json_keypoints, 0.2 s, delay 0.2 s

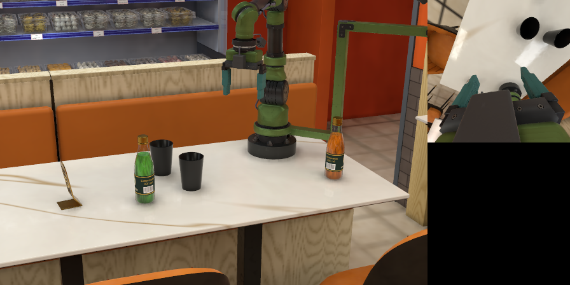R 331 24 1045, 0 0 -100, 0 -100 0, 94. Camera 1858 645 1477, -85 -40 -33, -43 91 0
{"arm": {"points": [331.1, 23.6, 1164.9, 331.2, 80.6, 1044.9, 331.1, -33.4, 1044.9]}}

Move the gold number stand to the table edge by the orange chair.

{"arm": {"points": [338.2, 14.8, 1165.9, 338.2, 71.8, 1045.9, 338.1, -42.2, 1045.9]}}
